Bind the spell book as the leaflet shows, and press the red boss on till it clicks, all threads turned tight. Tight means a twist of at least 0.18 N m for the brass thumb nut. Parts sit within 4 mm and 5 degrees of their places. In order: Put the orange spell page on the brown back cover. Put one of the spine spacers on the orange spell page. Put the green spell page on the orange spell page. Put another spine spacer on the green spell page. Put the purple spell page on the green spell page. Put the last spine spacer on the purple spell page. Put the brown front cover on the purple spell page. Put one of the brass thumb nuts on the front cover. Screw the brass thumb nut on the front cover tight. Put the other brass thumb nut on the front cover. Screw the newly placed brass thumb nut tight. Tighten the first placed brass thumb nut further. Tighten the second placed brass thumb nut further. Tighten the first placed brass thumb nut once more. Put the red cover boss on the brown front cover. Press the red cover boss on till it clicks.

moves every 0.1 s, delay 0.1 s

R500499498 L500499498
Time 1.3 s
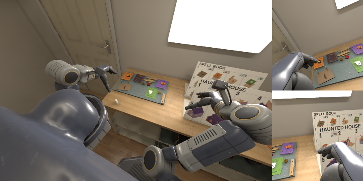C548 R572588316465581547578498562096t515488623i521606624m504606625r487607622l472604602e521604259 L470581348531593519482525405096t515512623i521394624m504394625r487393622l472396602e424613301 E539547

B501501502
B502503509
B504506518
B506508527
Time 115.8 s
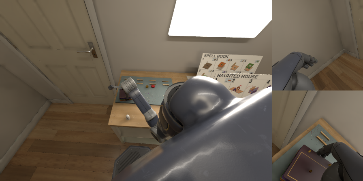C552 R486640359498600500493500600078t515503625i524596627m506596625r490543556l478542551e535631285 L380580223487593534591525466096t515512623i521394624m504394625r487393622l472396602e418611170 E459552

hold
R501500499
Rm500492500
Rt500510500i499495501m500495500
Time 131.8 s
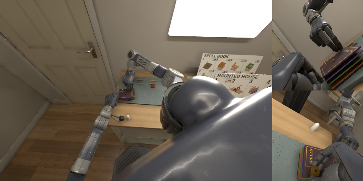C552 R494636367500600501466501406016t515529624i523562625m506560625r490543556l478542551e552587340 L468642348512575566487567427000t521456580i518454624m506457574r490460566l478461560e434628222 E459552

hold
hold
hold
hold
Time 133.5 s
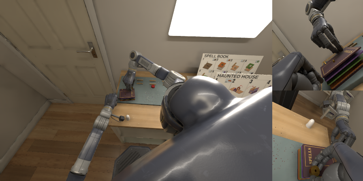C552 R494637367501600500437501422017t514529624i523562625m506560626r490543556l478542551e559592335 L468642348512574566487567427000t521456580i518454624m506457574r490460566l478461560e434628221 E459552

R501498498500553501500
R500499499500554501500e529526462
R499499499500554500500
R499499498500554500500
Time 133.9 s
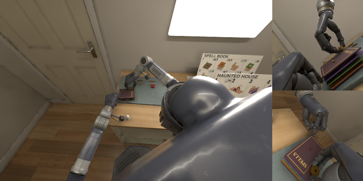C552 R494637367501600500400500492017t514529624i523562625m506560626r490543556l478542551e571603319 L468642348512574566487567427000t521456580i518454624m506457574r490460566l478461560e434628221 E459552

R499499498500553500500
R499498498500553500500
R499499498500554500500
R499499498500554500500t503512496i500493498m500494498 Li500498501
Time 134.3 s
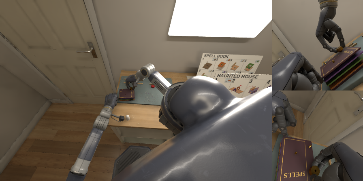C552 R494636367500600500426500567011t514533623i523559625m506558625r490543556l478542551e569614305 L468642348512574566487567427000t521456580i518455624m506457574r490460566l478461560e434628222 E459552

R500499499500553499500e473518495
R500500498500554499500i499493498 Li500498501
R500500498500554499500e465507517 Li499498501
R500500498500554499500t502510497m499494497
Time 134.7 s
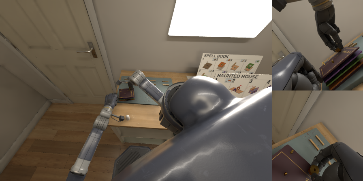C552 R494636368499600500497500600009t514534623i524560625m506557625r490543556l478542551e556620306 L468642348512574566487567427000t521456580i518453624m506457574r490460566l478461560e434628222 E459552

R500500499500550499500e463495528
R499499498500532499500
R500499498
hold
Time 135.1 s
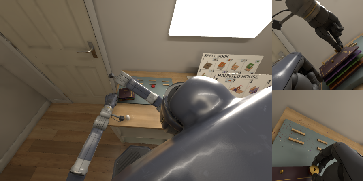C552 R494636367499600501544499590007t513535622i524560625m505554624r490543556l478542551e547619313 L468642348512574566487567427000t521456580i517452625m506457574r490460566l478461560e434628221 E459552

R501499498499500499500
R500499498 Li500502500
Rt504510497i498490497
Li500501500
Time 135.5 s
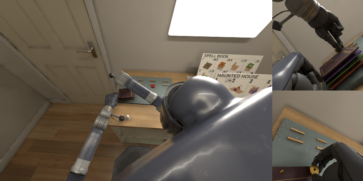C552 R494636367500600500544500590007t513535623i524561626m505554624r490543556l478542551e546619314 L468642348512574566487567427000t521456580i517453624m506457574r490460566l478461560e434628222 E459552

hold
Rt504508498i498491497m500497499
Rt502504499i499496499m500499499
Rt500500499i500500499m500501500
Rt500499500i500501500m500502500 Li500499500
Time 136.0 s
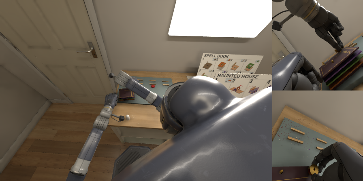C552 R494636367500600500544500590010t513533623i525563626m505555624r490543556l478542551e546619314 L468642348512574566487567427000t521456580i517453624m506457574r490460566l478461560e434628222 E459552

Rt500498500i500502500m500503500
Rt501497500i499502500m500504500
Rt502489501i500509499m500516500r500498503l500499501
Rt502488501i499509498m501518500r500499503l501498505
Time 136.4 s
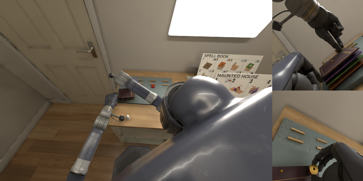C552 R494636367500600500544500590020t513529623i525567626m505561624r490543556l478541551e546619314 L468642348512574566487567427000t521456580i517453624m506457574r490460566l478461560e434628222 E459552

R500499499t502492501m501515501r500498506l500499504
Rt501498501i499502500m501505501r500499503l500499503 Li500501500
Ri500499501m500499501r500500502l500500502
Ri500498501r500500502
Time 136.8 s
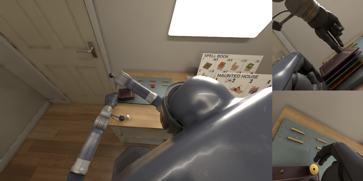C552 R494636367500600500544500590037t515521624i524574625m506574625r490541561l478540556e546619314 L468642348512574566487567427000t521456580i517453624m506457574r490460566l478461560e434628222 E459552

Rl500500502 Li500499500
R499499499r500500502
R497500499500499500500r500500502l500500502
R498500499500482500500r500500502 Li500501500
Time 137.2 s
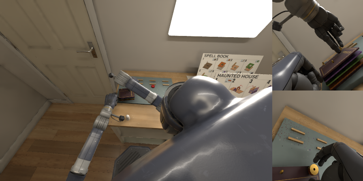C552 R493636368500600500543500590035t515522625i524572626m506573625r490541564l478540558e546619314 L468642348512574566487567427000t521456580i517452624m506457574r490460566l478461560e434628222 E459552

R500500499500461500500e529504481 Li500502500
R501499498500451500500r500499501l501500501 Li500501500
R501498498500449500500r500499501e535497480 Li500499500
R501499499500448501500
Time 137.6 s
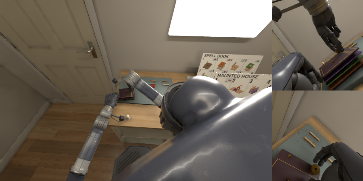C552 R493636368501600499479501598035t515522625i524572626m506573625r490541566l479540559e559620306 L468642348512574566487567427000t521456580i517453624m506457574r490460566l478461560e434628222 E459552

R501499499500448501500l500499500
R500499499500448501500e530478511 Li500498501
R500499500500448501500 Li500498501
R501499500500448501500
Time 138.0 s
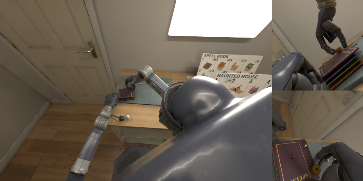C552 R493637368501600500416501554035t515522625i524572626m506573625r490540566l478539559e571611309 L468642348512574566487567427000t521456580i518454624m506457574r490460566l478461560e434628222 E459552

R501498500500448501500 Li499498500
R500498500500448501500
R499499500500448501500
R499499499500447500500 Li500498501
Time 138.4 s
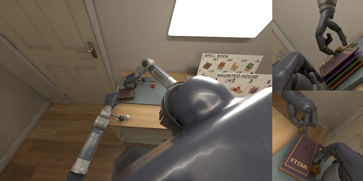C552 R493637368500600500402500479035t515522625i524572626m506573625r490540566l478539559e570600323 L468642348512574566487567427000t521456580i518454624m506457574r490460566l478461560e434628222 E459552

R499499499500448500500e471472539 Li500498501
R499498500500448500500
R499498499500450500500
R499499499500466501500
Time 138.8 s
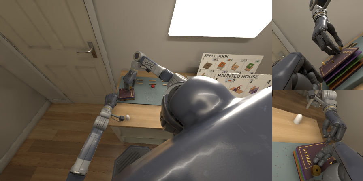C552 R493636368500600500446500416035t515522625i524572626m506573625r490540566l478539559e556589338 L468642348512574566487567427000t521456580i518453624m506457574r490460566l478461560e434628221 E459552

R500499499500486501500
hold
hold
hold
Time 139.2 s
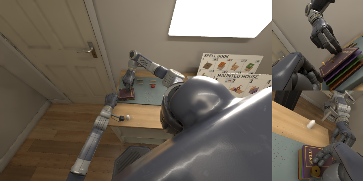C552 R493636368499600499457499410035t515522625i524572626m506573625r490540566l478539559e553588340 L468642348512574566487567427000t521456580i518452624m506457574r490460566l478461560e434628221 E459552

hold
hold
R500501499
hold
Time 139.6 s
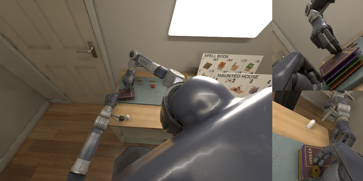C552 R493636368500600500456499410035t515522625i524572626m506573625r490540566l478539559e553588340 L468642348512574566487567427000t521456580i518452624m506457574r490460566l478461560e434628221 E459552

hold
hold
R499499499t500506500i500494500m500493500
R499499500m500490500
Rt500506500i500494500m500495500
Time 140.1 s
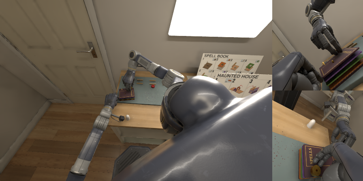C552 R493637369500600500456499410027t515526625i524568626m506567626r490540566l478539559e553588340 L468642348512574566487567427000t521456580i518452624m506457574r490460566l478461560e434628221 E459552

Rt500505500i500494500m500495500
Rt500502499i500498499m500498499
R500500499501504500500t501507498i499497499m500495498r500500499l501501499
R501500499501521499500t501512496i499495498m500494497r500500497l501500497e517507491
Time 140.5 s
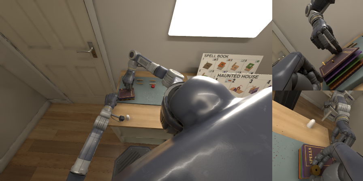C552 R493637369500600500454500411020t515529624i524565625m506564625r490540566l479539559e554588340 L468642348512574566487567427000t521456580i518452624m506457574r490460566l478461560e434628221 E459552

R501499498500540500500t501515495i499493498m500492497
R501499498500549500500r500500497l501500497e535522471
R501499498500550500500t502514496i499493498m499491497r500500497l501501497
R500499498500550500500t502512497i499494499m499492497
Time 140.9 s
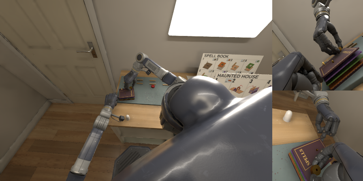C552 R493637369501600500409500459017t515531623i524563625m506564625r490540562l479539555e567597328 L468642348512574566487567427000t521456580i518452624m506457574r490460566l478461560e434628221 E459552

R500499498500550500500t502509498i499496499m500493498r500500497l500500498e522523464
R500499498500550500500t501509498i499497499m500494498r500501497l500500498
R500499497500550500500t501511496i499495498m500493497
R499499497500550500500t501514496m500492497r500501497l500501498
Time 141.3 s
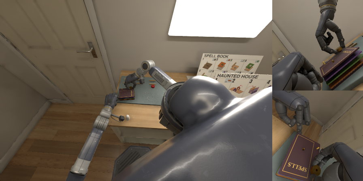C552 R493637368500600500405500533017t515531624i523562625m506564625r490541559l479540553e573607312 L468642348512574566487567427000t521456580i518452624m506457574r490460566l478461560e434628222 E459552

R499499498500550500500r500501498
R499499498500550500500
R499499498500550500500r500501499l500501499
R499499498500551499500t502513496i499495499m499491497r500501499e470514504
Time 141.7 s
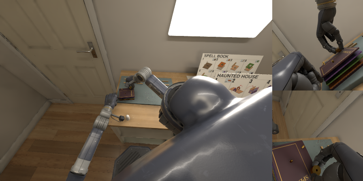C552 R493637368499600500453500588011t515535623i523560624m506562625r490542557l479541551e565617305 L468642348512574566487567427000t521456580i518452624m506457574r490460566l478461560e434628222 E459552

R499500499500551499500r500501499
R499500499500550499500t502511496l500501500
R500500498500547499500t501510497m500492497e464498524
R500500498500530499500t501507498i500497499m500494498
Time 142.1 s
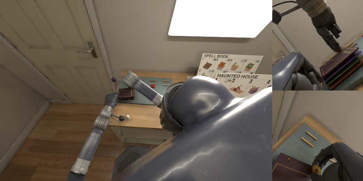C552 R493637368499600501525500597010t515535623i523560624m506561625r490543556l479542551e551619312 L468642348512574566487567427000t521456580i518452624m506457574r490460566l478461560e434628222 E459552

Rt501505499i500498500m500495499
R500499498499502499500t501504499m500497499
Rt500503499
R500500499t500502500i499499500m501498499r500500501l500499501
